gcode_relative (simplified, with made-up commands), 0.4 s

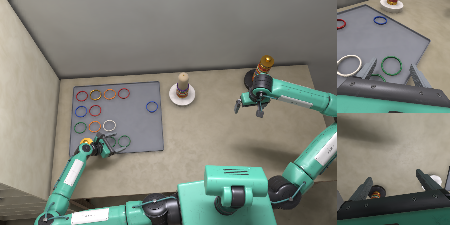R 451 -217 1071, 0 0 -100, 0 100 0, 110. L 477 405 817, 36 -73 -58, -90 -44 -1, 84. Base. Camera -56 220 2281, 41 -6 -91, -15 -99 0

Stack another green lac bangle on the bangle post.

T2 G91 G1 X3.6 Y-5.9 Z-3.3
